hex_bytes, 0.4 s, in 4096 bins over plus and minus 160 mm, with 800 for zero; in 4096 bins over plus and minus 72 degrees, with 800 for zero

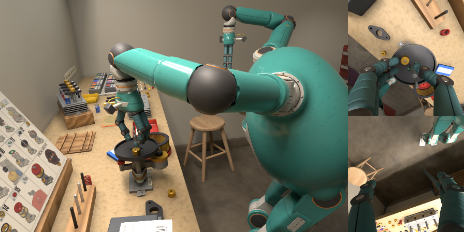R 257 293 1403, 0 100 0, -27 0 -96, 126, tips 0 -75 146, 12 74 147, -12 74 147. L -139 352 726, 0 100 0, -80 0 61, 30, tips 0 24 145, 12 -23 146, -12 -23 147. Base. Camera 1374, -2 37 93, 100 6 0

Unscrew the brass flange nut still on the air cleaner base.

8008008008008008000008008008008008008008008008007FB7F796D800800800C20800800800800800800800800800800800800
